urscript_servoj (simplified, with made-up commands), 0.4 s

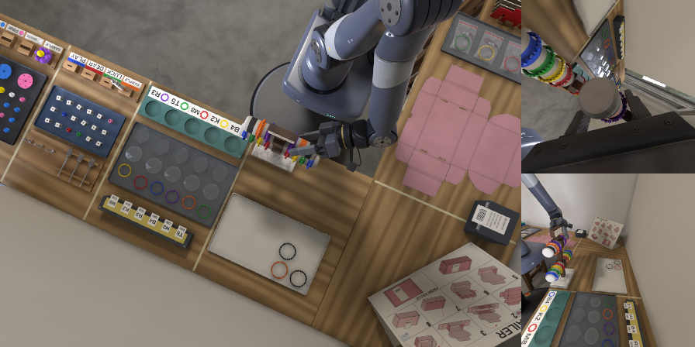R joints -46 22 125 117 -75 20, 345 19 263, 45 -77 -45, 71 0 71, 61. Torso joints 541. Base. Camera 512 -11 1108, -6 -4 -100, -41 91 -1
servoj([-0.7992, 0.3893, 2.1876, 2.0496, -1.3125, 0.3511])
rq_move(114)
set_torso([0.541])
set_base([0.000, 0.000, 0.0000])

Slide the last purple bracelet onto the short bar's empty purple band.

servoj([-0.8023, 0.3894, 2.1881, 2.0514, -1.3148, 0.3517])
rq_move(80)
